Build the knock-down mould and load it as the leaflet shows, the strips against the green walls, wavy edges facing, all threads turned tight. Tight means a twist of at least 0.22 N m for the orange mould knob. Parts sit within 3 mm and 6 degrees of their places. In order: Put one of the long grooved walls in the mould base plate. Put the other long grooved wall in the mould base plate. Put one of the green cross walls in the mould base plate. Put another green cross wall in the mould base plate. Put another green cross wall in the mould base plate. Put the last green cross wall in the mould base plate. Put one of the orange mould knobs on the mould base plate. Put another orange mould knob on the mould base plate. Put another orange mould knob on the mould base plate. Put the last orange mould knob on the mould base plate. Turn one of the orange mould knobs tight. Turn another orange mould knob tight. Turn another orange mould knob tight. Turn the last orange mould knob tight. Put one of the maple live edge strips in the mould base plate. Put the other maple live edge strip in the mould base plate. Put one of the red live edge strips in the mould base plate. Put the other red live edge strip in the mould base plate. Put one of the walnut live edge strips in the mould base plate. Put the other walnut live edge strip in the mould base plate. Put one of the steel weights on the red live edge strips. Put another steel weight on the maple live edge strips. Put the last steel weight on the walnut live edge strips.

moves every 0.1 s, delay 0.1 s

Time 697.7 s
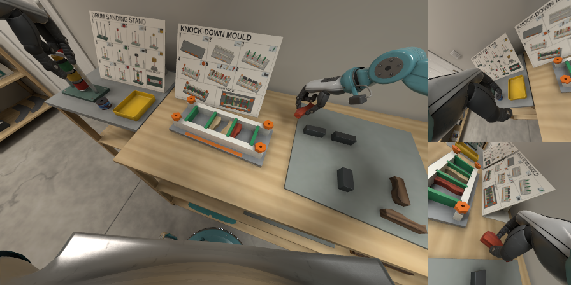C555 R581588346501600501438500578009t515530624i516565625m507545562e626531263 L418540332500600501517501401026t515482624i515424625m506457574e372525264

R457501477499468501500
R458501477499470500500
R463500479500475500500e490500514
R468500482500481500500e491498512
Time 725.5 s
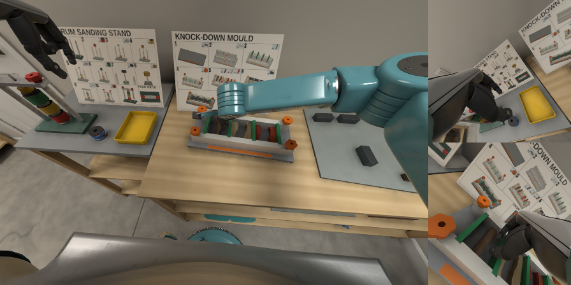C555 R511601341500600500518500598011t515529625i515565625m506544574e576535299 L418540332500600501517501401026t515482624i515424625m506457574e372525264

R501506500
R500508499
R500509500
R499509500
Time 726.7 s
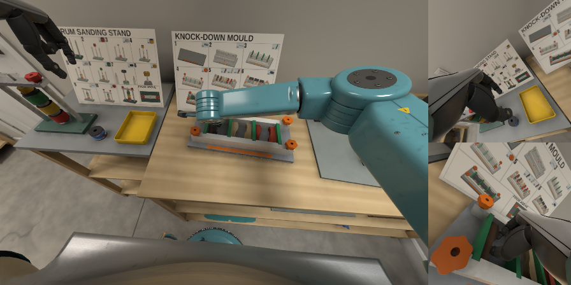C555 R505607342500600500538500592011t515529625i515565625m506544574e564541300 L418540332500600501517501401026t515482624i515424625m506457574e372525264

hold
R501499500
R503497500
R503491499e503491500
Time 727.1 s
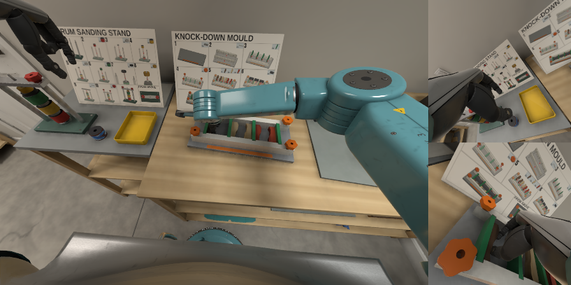C555 R504607342500600500538500592010t515529624i515565625m506544574e563541300 L418540332500600501517501401026t515482624i515424625m506457574e372525264

R503485499
R502481500
R501481500
R500486500
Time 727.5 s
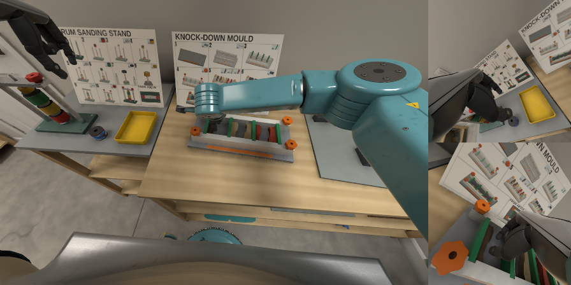C555 R505601342500600500538500592011t515529625i515565625m506544574e565538301 L418540332500600501517501401026t515482624i515424625m506457574e372525264

R500491500
hold
hold
hold
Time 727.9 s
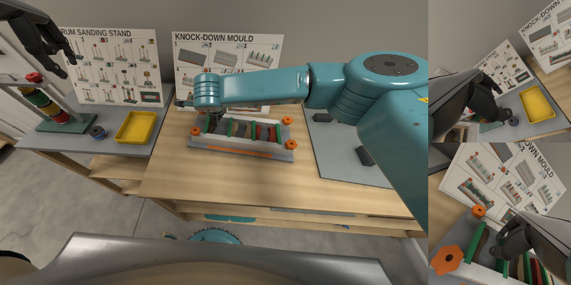C555 R505597342500600500538500592011t515529625i515565625m506544574e566535301 L418540332500600501517501401026t515482624i515424625m506457574e372525264

R505492500t500494500i500505500
R512484501500499500500t500491500i500508500
R523483501500498500500
R534488501500498500500e534488495
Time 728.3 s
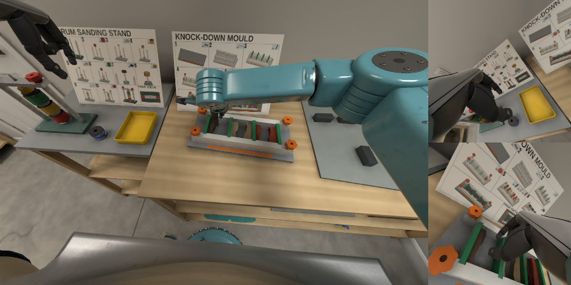C555 R507594342500600500538500593017t515524625i515569625m506544574e568534300 L418540332500600501517501401026t515482624i515424625m506457574e372525264

R546494502500497500500
R554497503500496500500
R561499502499495500500
R565499502499494500500e558496472
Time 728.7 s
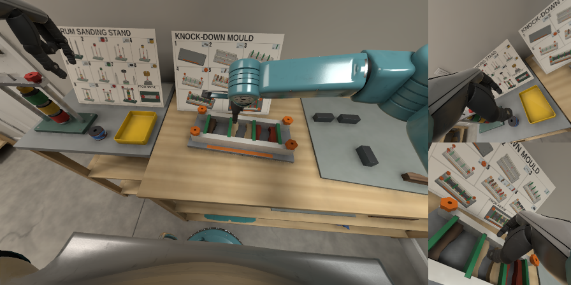C555 R526590343500600501533499594023t515520625i515573626m506544574e586530296 L418540332500600501517501401026t515482624i515424625m506457574e372525264

R566500503500494500500e555496467
R566500503500494500500e551499463
R567500502500494499500e546502460
R567500502500493500500e541502458
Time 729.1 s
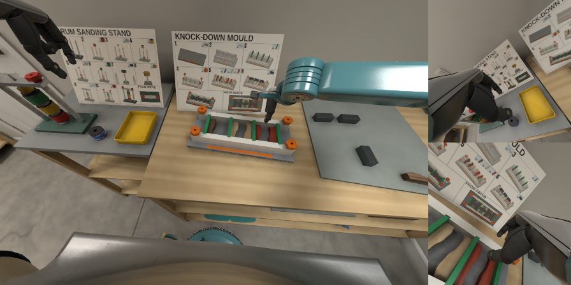C555 R553590344500600500525500597023t515520625i515573626m506544574e610529282 L418540332500600501517501401026t515482624i515424625m506457574e372525264

R567500503500493500500
R567500503500494500500
R567499503500494500500
R567500502500493500500
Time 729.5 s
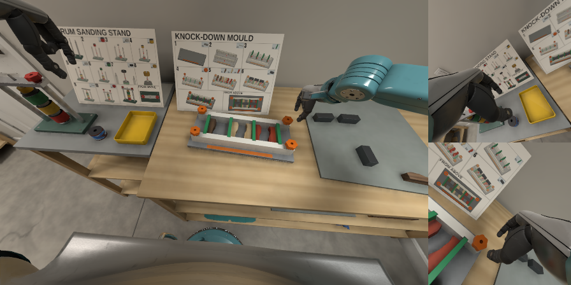C555 R582590345500600500515500599023t515520625i515573626m506544574e625531264 L418540332500600501517501401026t515482624i515424625m506457574e372525264

R567500502500494499500e513501473
R565500503500494499500e509501479
R560499503500495499500e505500487
R555500502500496500500
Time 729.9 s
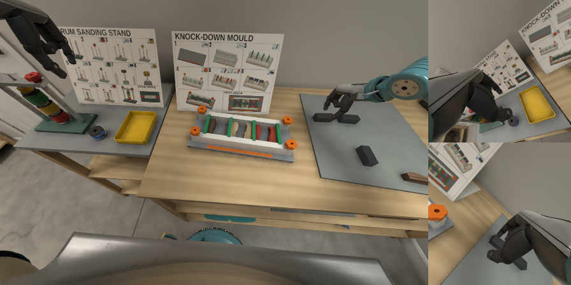C555 R610590345500600500506500600023t515520625i515573626m506544574e631532252 L418540332500600501517501401026t515482624i515424625m506457574e372525264

R547500502500497500500
R539501502500497499500
R530500502
R522500500500499499500
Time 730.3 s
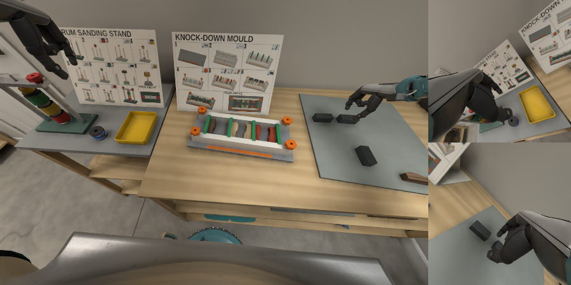C555 R630591347500600500501500600023t515520625i515573626m506544574e632534251 L418541332500600501517501401026t515482624i515424625m506457574e372525264

R512500500
hold
hold
hold
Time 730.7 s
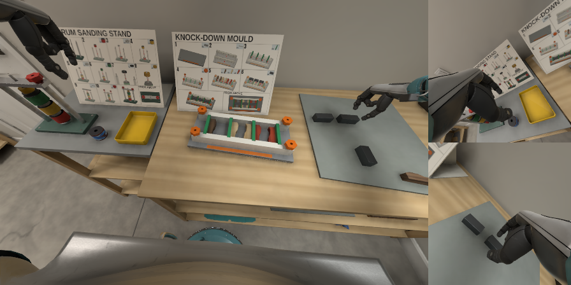C555 R637591347500600500500500600023t515520625i515573626m506544574e632534251 L418541332500600501517501401026t515482624i515424625m506457574e372525264

B499500499
B495499489
B486497473
B477496456
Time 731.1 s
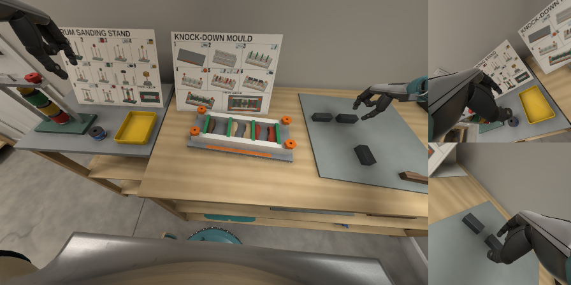C555 R637591347501600500500500600023t515520625i515573626m506544574e632534251 L418541332500600501517501401026t515482624i515424625m506457574e373525264

B471496445
B470497441
B473497447
B480497460
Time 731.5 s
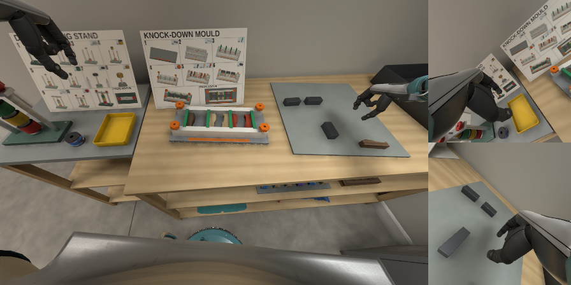C555 R637591347500600500500500600023t515520625i515573626m506544574e632534252 L418541332500600501517501401026t515482624i515424625m506457574e372525265

R500500501 B489498478
hold
hold
hold
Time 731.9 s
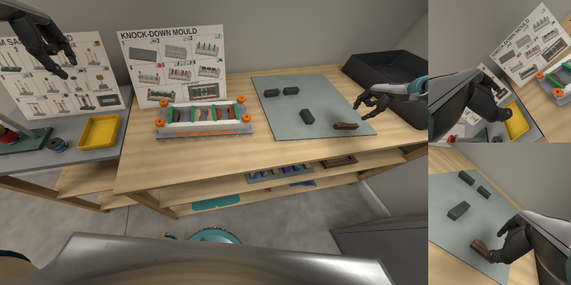C555 R637591347500600500500500600023t515520625i515573626m506544574e632534252 L418541332500600501517501401026t515482624i515424625m506457574e372525265

hold
hold
hold
hold
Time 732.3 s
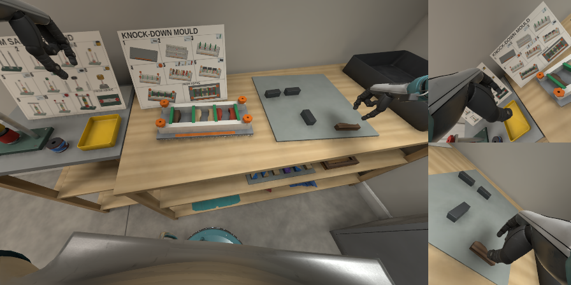C555 R637591347500600500500500600023t515520625i515573626m506544574e632534251 L418541332500600501517501401026t515482624i515424625m506457574e372525264

R501509500
R501519500
R501526500
R502528500
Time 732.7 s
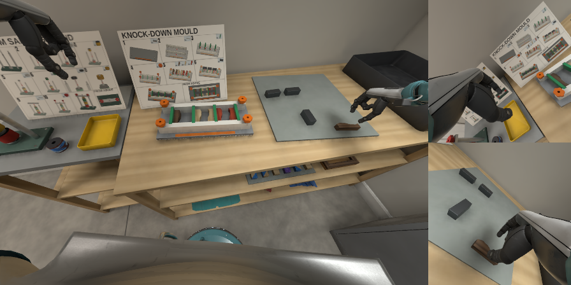C555 R637596347500600500500500600023t515520625i515573626m506544574e632536252 L418541332500600501517501401026t515482624i515424625m506457574e372525264

R502526500
R501523500
R500519500
R500514500
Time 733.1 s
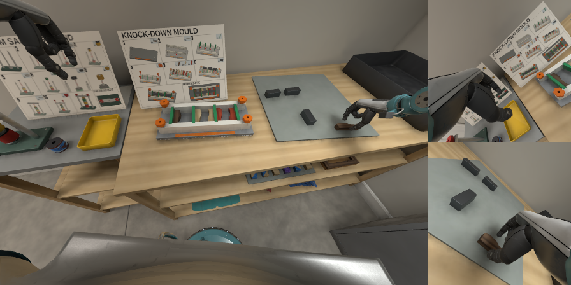C555 R638606347500600500500500600023t515520625i515573626m506544574e631539254 L418541332500600501517501401026t515482624i515424625m506457574e372525264

R500508500
hold
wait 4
R500499500
hold
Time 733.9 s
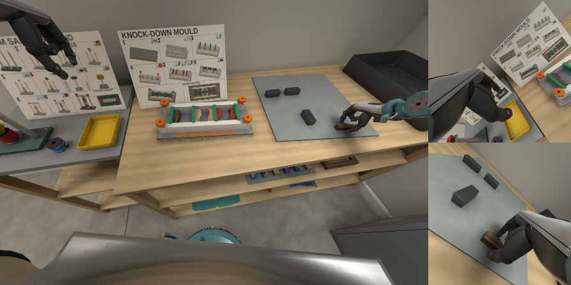C555 R637609347500600500500500600023t515520625i515573626m506544574e631541254 L418541332500600501517501401026t515482624i515424625m506457574e372525264

hold
hold
Rt500507500i500495500
hold
Rt500506500i500495500
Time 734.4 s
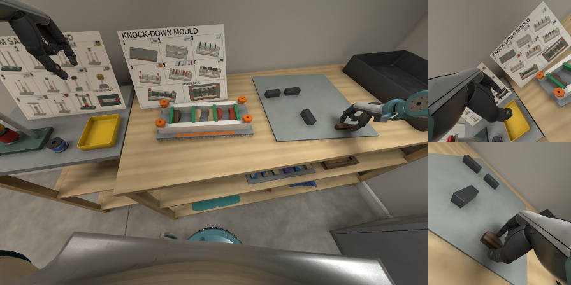C555 R637609347500600500500500600019t515523625i515571626m506544574e631541254 L418541332500600501517501401026t515482624i515424625m506457574e372525264

Rt500505500i500494500
Rt500505500i500495500
Rt500505500i500494500
Rt500503499i500496499
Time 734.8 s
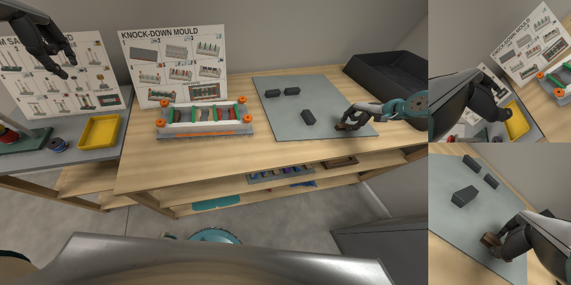C555 R637609347500600500500500600011t515529625i515566626m506544574e631541254 L418541332500600501517501401026t515482624i515424625m506457574e372525264

Rt500509497i501490497m500500498
Rt501515495i502485495m500500497
Rt501516495i502485495m500500497
R500497501t502517495i503484495m500500497
R500491501m500500497
R500486500m500500497
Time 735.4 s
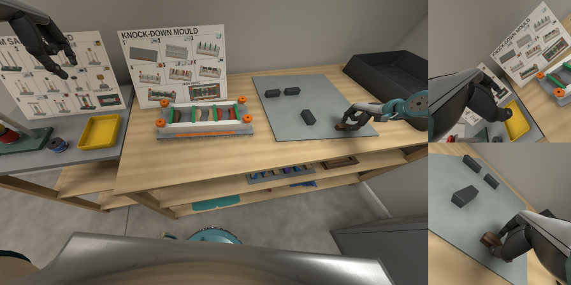C555 R637609347500600500500500600010t515529624i515564625m507544571e631541254 L418541332500600501517501401026t515482624i515424625m506457574e372525264

R500485499i502484495m500500497
R499483500
R499480500500499501500m500500497
R495475500500497500500
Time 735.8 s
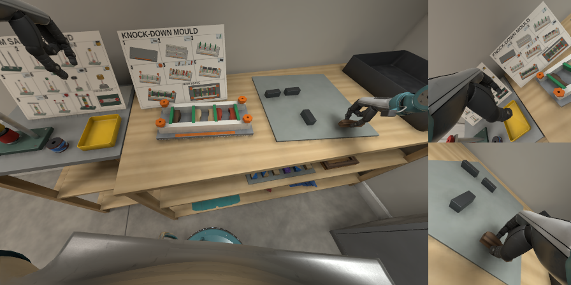C555 R637603347500600500500500600010t515529624i516564625m507544567e631539253 L418541332500600501517501401026t515482624i515424625m506457574e372525264

R488472499500494500500m500500497e502490496
R476473499500491500500e501489497
R462480498500489500500e501492497
R450488497500487500500t502516495m500501499e500495500
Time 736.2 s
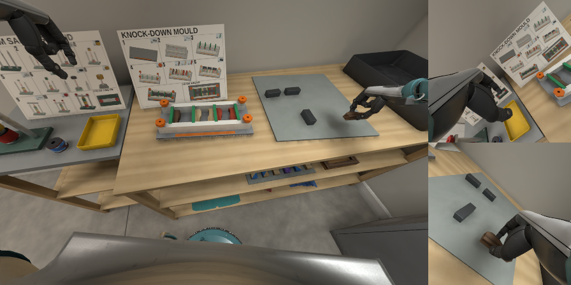C555 R632591346500600500492500600010t515529624i516564625m507544564e632535251 L418541332500600501517501401026t515482624i515424625m506457574e372525264

R442496496500484501500e499498503
R438498497500482501500
R436500496500481500500
R436500496499480500500
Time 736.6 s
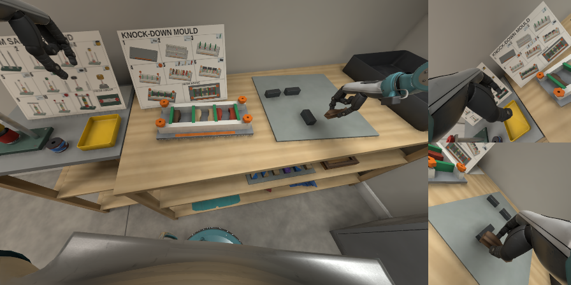C555 R609588345500600501470500595010t515530624i516564625m507545563e632533252 L418541332500600501517501401026t515482624i515424625m506457574e372525264

R437500496499479501500
R437500496500478501500e488499524
R436500496500478501500e486497525
R436499496500478500500e482498529
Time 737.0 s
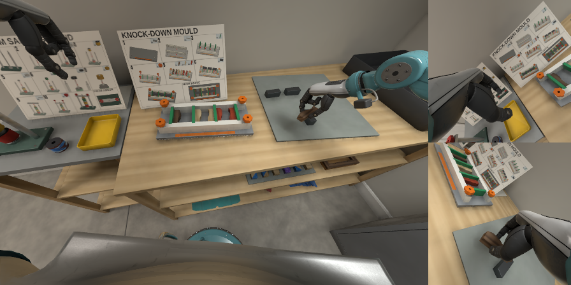C555 R582588344500600500442500582010t515530624i516564625m507545563e628533261 L418541332500600501517501401026t515482624i515424625m506457574e372525264

R437500496500478500500e479500530
R437500496500479501500e476501531
R437500496500479501500e473501531
R437500496500480500500
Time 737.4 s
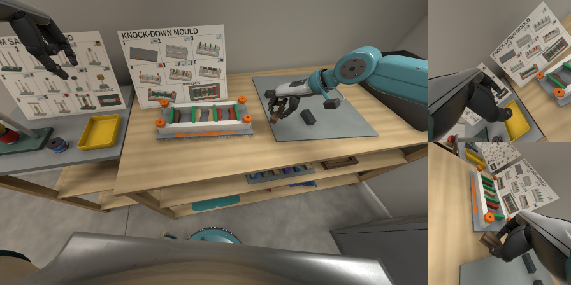C555 R554588342500600500420500559010t515530624i516564625m507545563e619533274 L418541332500600501517501401026t515482624i515424625m506457574e372525264

R438500497500482500500
R442500497500484501500
R447499497500486501500e465501524
R454499497500489501500
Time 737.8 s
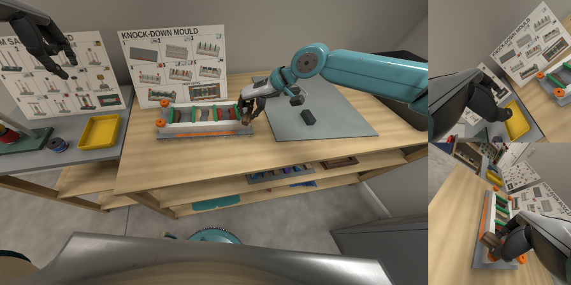C555 R528588341500600500406500535010t515530624i516564625m507545563e605535287 L418541332500600501517501401026t515482624i515424625m506457574e372525264

R461500497501491500500
R469500498501493500500
R476500499500496500500
R484500499500498500500
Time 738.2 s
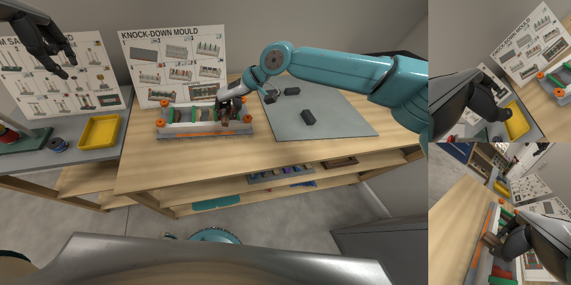C555 R511588340500600500402500522010t515530624i516564625m507545563e592535294 L418541332500600501517501401026t515482624i515424625m506457574e372525264

hold
hold
R500500500500500501500
R500500500
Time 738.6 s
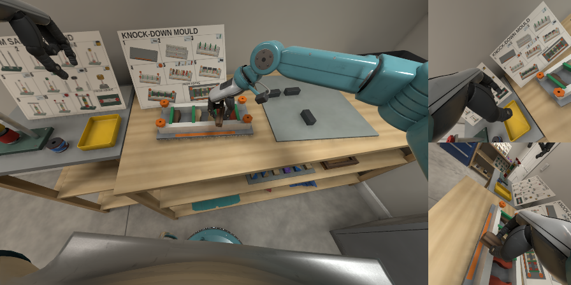C555 R507588340500600500402500520010t515530624i516564625m507545563e589536295 L418541332500600501517501401026t515482624i515424625m506457574e372525264

hold
B503500505
B509501518
B517503536
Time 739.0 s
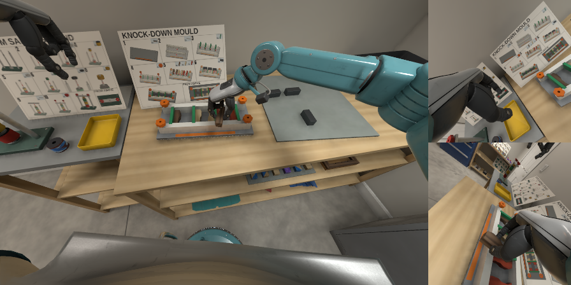C555 R507588340499600500402499520010t515530624i516564625m507545563e589536296 L418541332500600501517501401026t515482624i515424625m506457574e372525265

B524505550
B528505558
B528505558
B524504550
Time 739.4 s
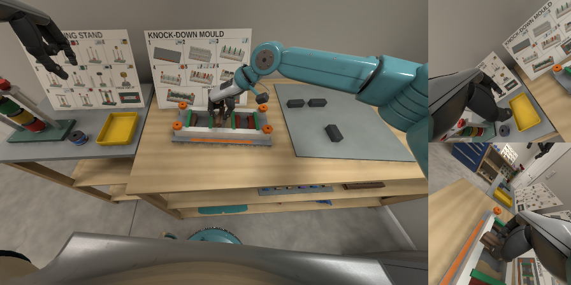C555 R507588339499600500402499520010t515530624i516564625m507545563e589536295 L418541332500600501517501401026t515482624i515424625m506457574e372525264

B517503536
B508502518
hold
hold
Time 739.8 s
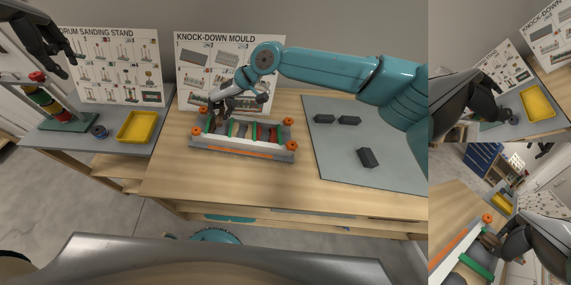C555 R507588339500600500402500520010t515530624i516564625m507545563e589536295 L418541332500600501517501401026t515482624i515424625m506457574e373525264

hold
hold
hold
hold
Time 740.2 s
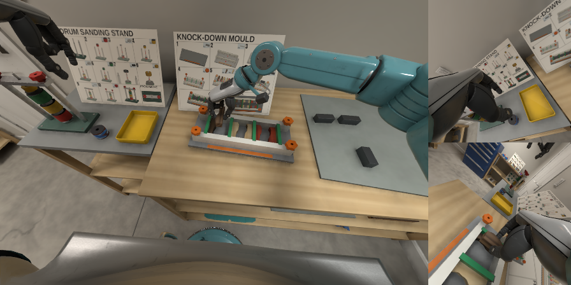C555 R507588340499600500402499520010t515530624i516564625m507545563e589536295 L418541332500600501517501401026t515482624i515424625m506457574e372525264

R501506499
R501511499
R501514499500500499500
R502514499
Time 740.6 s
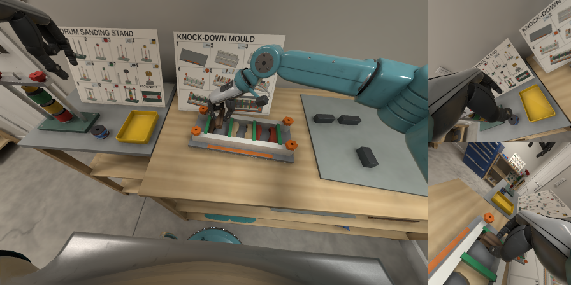C555 R507591339499600500402499520010t515530624i516564625m507545563e589537295 L418541332500600501517501401026t515482624i515424625m506457574e372525264

R501511499
R500507500
hold
R500501500
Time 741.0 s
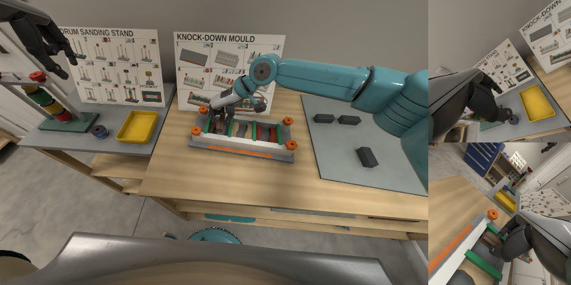C555 R508595339500600500402500520010t515530624i516564625m507545563e589539295 L418541332500600501517501401026t515482624i515424625m506457574e372525264

hold
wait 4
R500500499
hold
hold
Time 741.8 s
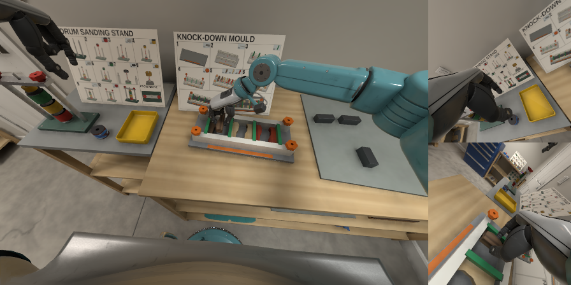C555 R508595339500600500402500520010t515530624i516564625m507545563e589540295 L418541332500600501517501401026t515482624i515424625m506457574e372525264

hold
R501499501495501501500
R501499501491502503500
R501502500493501502500
R500505500
